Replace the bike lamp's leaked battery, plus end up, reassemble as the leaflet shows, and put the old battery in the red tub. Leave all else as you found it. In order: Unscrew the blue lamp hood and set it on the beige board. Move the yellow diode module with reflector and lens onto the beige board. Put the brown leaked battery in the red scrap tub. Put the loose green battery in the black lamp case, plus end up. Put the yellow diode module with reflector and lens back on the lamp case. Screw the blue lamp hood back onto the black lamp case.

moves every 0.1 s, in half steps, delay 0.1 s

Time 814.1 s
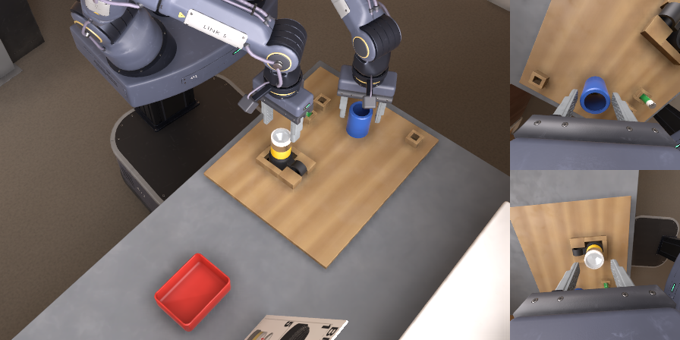C557 R509739430500600500425500567059e438651448 L552756450500600500402500521064e513657505

hold
R500518500 L500486503
R500540500 L500470503
R497560500 L500454500
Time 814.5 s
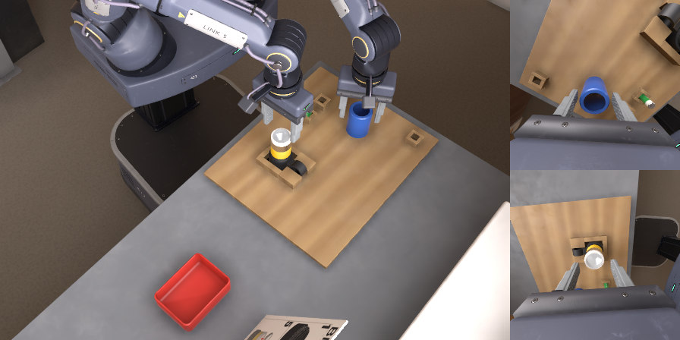C557 R509742429500600500425500567059e440652447 L552754450500600500402500521064e513656506

R497566500 L500446500
R499556502 L499452502
R500538503 L499468502
R499518502 L499482502
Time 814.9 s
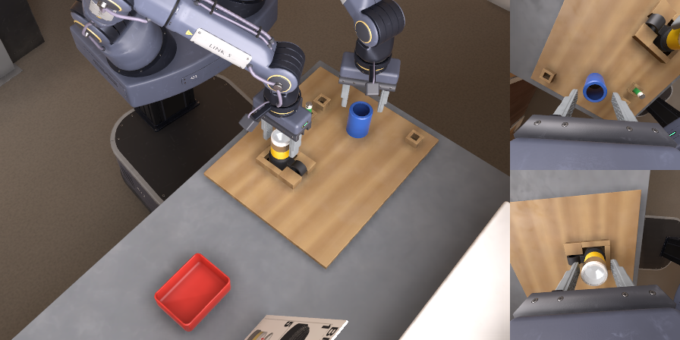C557 R509754429500600500425500567059e443656445 L552745450500600500402500521064e512653509

R499506502
hold
R499498502500500500479
hold
hold
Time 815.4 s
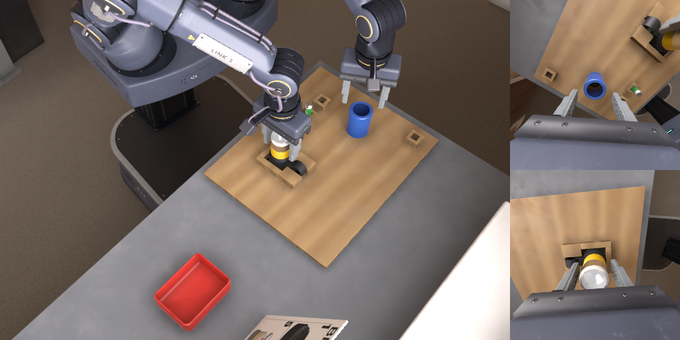C557 R509755429500600500425500567058e443656445 L552743450500600500402500521064e512653509

hold
R500498503500500500492
hold
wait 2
R499484502
